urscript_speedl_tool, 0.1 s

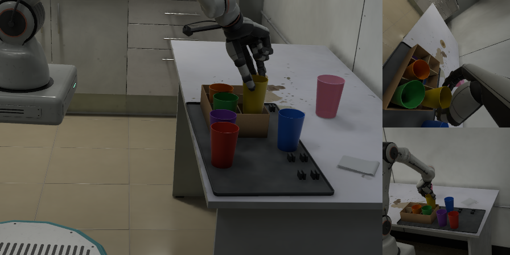R 215 572 1722, 41 90 -14, 31 1 95, 63, tips 21 23 176, 34 107 178, 9 107 178, -14 61 80, -31 59 72. Camera 739, 2 39 92, 100 -6 0

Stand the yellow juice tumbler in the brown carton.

speedl(in_tool([0.055, 0.008, 0.109, 0.00, 0.00, 0.00]), a=5)
rq_move(165)
set_thumb([0.000, 0.000, 0.000])
set_index([0.000, 0.000, 0.000])
set_middle([0.000, 0.000, 0.000])
set_ring([0.000, 0.000, 0.000])
set_little([0.000, 0.000, 0.000])
